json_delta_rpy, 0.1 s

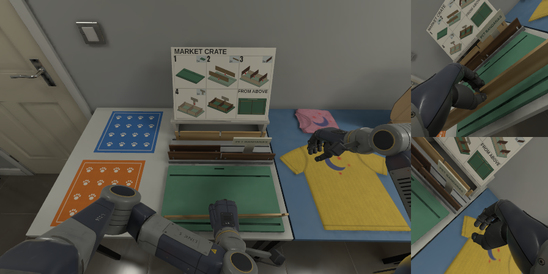R 473 -359 208, 0 0 -100, 97 24 0, 13, tips 15 33 124, 21 60 125, 4 61 125, -12 62 122, -28 63 109. L 311 -58 110, 28 10 -96, -96 4 -28, 0, tips 16 -39 124, 25 -55 125, 8 -54 126, -10 -43 56, -22 -42 51. Base. Head 0 50. Camera 110 -2 728, 64 0 -76, 0 -100 0

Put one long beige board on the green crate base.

{"left": {"position": {"x": 0.5, "y": 0.0, "z": -3.7}, "rotation": {"roll": 0.3, "pitch": 0.6, "yaw": -0.8}}}
